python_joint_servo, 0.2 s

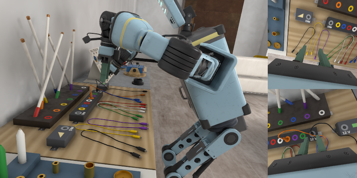R joints 125 33 -101 111 -123 75 -96, 577 -118 116, 57 1 -82, 1 -100 0, 26. L joints 137 64 -88 108 100 -102 44, 476 352 245, 9 1 -100, 0 -100 -1, 42. Torso joints 379. Base. Camera 326 1101 421, 4 -96 -27, -99 -7 9
right.servo_j([2.184, 0.577, -1.765, 1.941, -2.151, 1.311, -1.668])
right.gripper.move(0.026)
left.servo_j([2.395, 1.126, -1.528, 1.882, 1.739, -1.783, 0.776])
left.gripper.move(0.042)
torso.move(0.379)
base.move(0.000, 0.000, 0.000)

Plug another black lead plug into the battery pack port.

right.servo_j([2.271, 0.602, -1.717, 1.912, -1.870, 1.360, -1.811])
left.servo_j([2.394, 1.125, -1.528, 1.883, 1.739, -1.782, 0.777])
